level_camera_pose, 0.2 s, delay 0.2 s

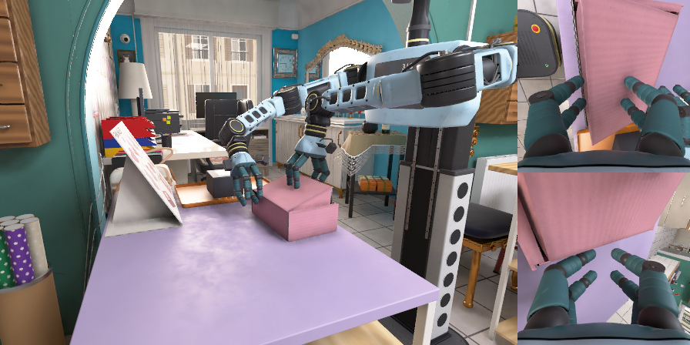R -22 255 776, 27 74 -61, 32 -67 -67, 20, tips 18 -18 131, 19 18 131, -19 18 131, -19 -18 131. L 126 224 804, -19 98 -9, -88 -21 -42, 53, tips 19 35 131, 19 -34 131, -19 -35 131, -19 34 131. Base. Camera 1130, 0 23 97, 100 1 0
R495564444527574439532433433020t500500500i500500500m500500500r500500500 L532556451481598491412479458053t500500500i500500500m500500500r500500500 B500500500

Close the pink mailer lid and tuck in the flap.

R487554458527574439532433433020 L534556452502600501410502457048t500498500i500502500m500502500r500497500
